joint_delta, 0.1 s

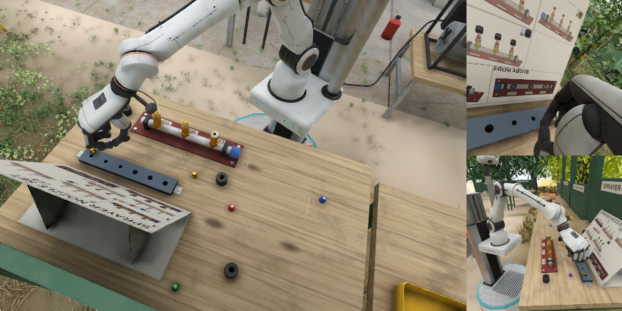R joints 16 28 83 -17 37 2, 771 -195 63, 1 0 -100, 92 -39 1, 0, tips 24 56 155, 27 74 157, 9 62 100, -14 57 89, -30 55 81. Torso joints 399. Camera 946 340 767, -47 -29 -83, -64 76 9

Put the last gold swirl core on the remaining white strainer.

R504508473494522496505t500489501i499513500m499500503r499500502l500500502
